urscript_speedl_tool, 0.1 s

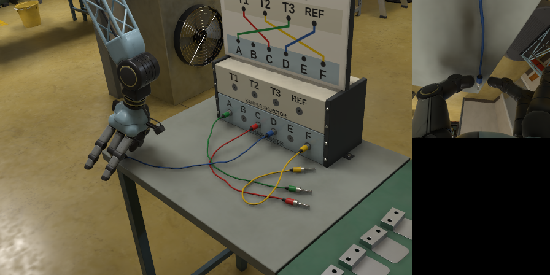R -303 711 1116, -31 94 11, -51 -7 -86, 25, tips 0 -25 158, 30 125 157, 0 23 160, -30 124 157. Camera 735, -5 52 85, 99 10 0

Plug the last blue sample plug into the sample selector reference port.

speedl(in_tool([-0.004, -0.005, 0.042, 0.01, 0.00, 0.05]), a=5)
rq_move(213)
set_thumb([0.000, 0.000, 0.000])
set_index([0.000, 0.000, 0.000])
set_middle([0.000, 0.000, 0.000])
set_ring([0.000, 0.000, 0.000])
